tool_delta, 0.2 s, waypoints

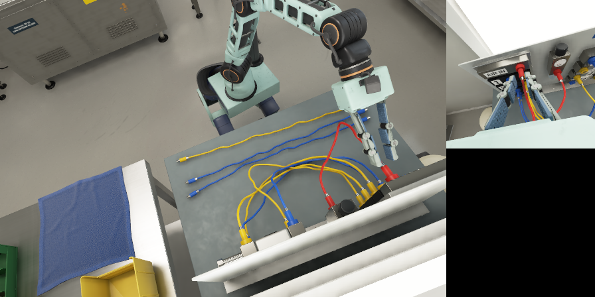R 242 608 259, 28 63 -73, -94 0 -35, 24. Camera 934, -17 88 44, 98 19 0

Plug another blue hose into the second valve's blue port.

R479497460502498498501
